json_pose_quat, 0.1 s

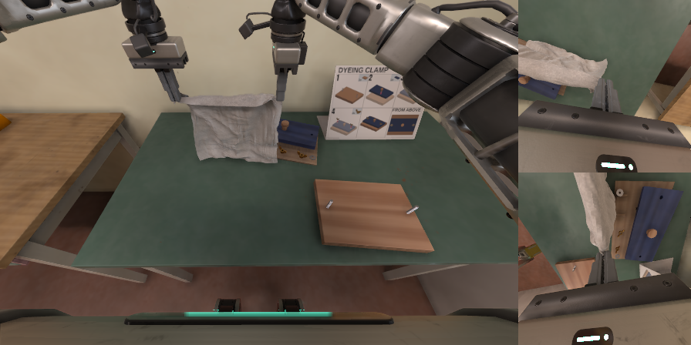R 556 -56 287, 0 0 -100, 100 0 0, 2. L 554 221 287, 0 0 -100, 0 100 0, 2. Base. Head 0 52. Camera 116 0 520, 61 0 -79, 0 -100 0
{"right": {"position": [0.556, -0.056, 0.287], "rotation": [0.000, -0.706, -0.708, -0.002], "gripper": 0.002}, "left": {"position": [0.554, 0.221, 0.287], "rotation": [0.000, 0.000, 1.000, -0.002], "gripper": 0.002}, "base": [0.000, 0.000, 0.000], "head": [-0.001, 0.908]}

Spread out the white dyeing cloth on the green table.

{"right": {"position": [0.525, -0.058, 0.261], "rotation": [0.001, -0.706, -0.708, -0.001], "gripper": 0.003}, "left": {"position": [0.520, 0.221, 0.261], "rotation": [0.000, -0.002, 1.000, -0.002], "gripper": 0.003}}
